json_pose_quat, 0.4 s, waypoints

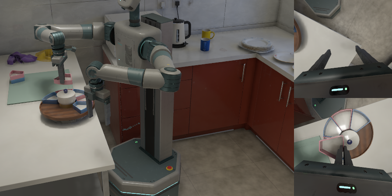R 513 -87 199, 0 -1 -100, 69 72 -1, 4. L 544 373 180, 0 0 -100, -26 97 0, 104. Base. Camera 1265 1701 1104, -53 -70 -48, -79 61 0
{"right": {"position": [0.513, -0.087, 0.199], "rotation": [0.001, -0.374, -0.927, 0.004], "gripper": 0.004}, "left": {"position": [0.544, 0.373, 0.180], "rotation": [0.001, 0.130, -0.992, 0.000], "gripper": 0.104}, "base": [0.000, 0.000, 0.000]}

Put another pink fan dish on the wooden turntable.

{"right": {"position": [0.546, 0.028, 0.200], "rotation": [0.000, -0.241, -0.971, 0.001], "gripper": 0.000}, "left": {"rotation": [-0.001, 0.130, -0.991, 0.000]}}
